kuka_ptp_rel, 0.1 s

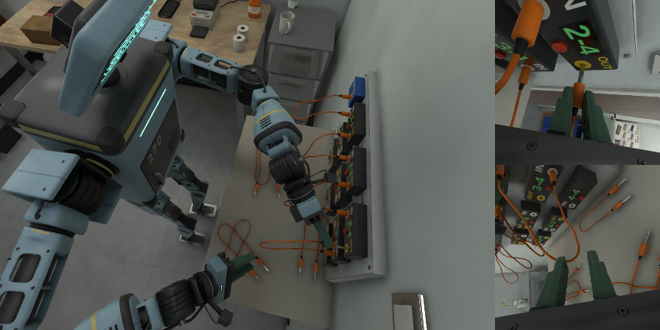R joints 109 88 -113 126 91 -18 51, 440 -293 207, 65 59 -48, 2 -64 -76, 25. L joints 96 -5 -85 63 49 -36 106, 619 -210 289, 64 -64 -42, -1 -56 83, 13. Torso joints 511. Base. Camera 449 -366 896, -10 46 -88, 98 22 0

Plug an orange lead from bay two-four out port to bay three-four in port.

L: PTP_REL {A1 0.03, A2 -0.68, A3 0.08, A4 -2.10, A5 1.60, A6 0.84, A7 -2.03}
L: GRIP(0.0)
